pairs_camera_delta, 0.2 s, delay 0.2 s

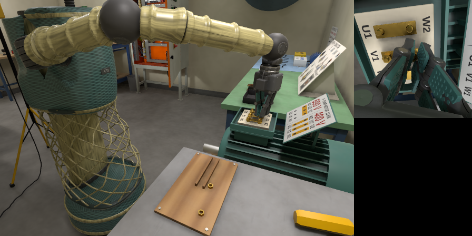R 323 -26 768, 2 90 44, 62 33 -71, 8. Base. Camera 420, -3 -90 -44

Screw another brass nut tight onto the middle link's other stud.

position x=+0 y=+2 z=+0 rotation rx=+1.0 ry=+43.9 rz=+21.3 grip=-8 | base forward=+0 left=+0 turn_left=+0.0
